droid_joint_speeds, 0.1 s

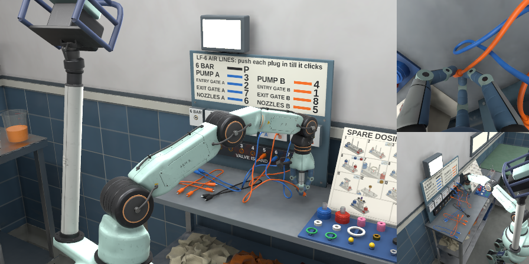R joints 12 53 43 2 74 -44, 646 -135 903, 1 0 -100, 85 53 0, 5, tips 0 -21 145, 4 2 147, -5 2 147. Torso joints 230. Base. Camera -728 -995 1677, 67 67 -32, 70 -71 -3

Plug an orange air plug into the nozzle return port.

[-0.12, -0.86, 1.26, -0.52, -1.13, -0.10, 0.68, 0.000, 0.000, 0.000, 0.000, 0.000, 0.000, 0.000, 0.000, 0.000, 0.000, 0.000, 0.000, 0.00]
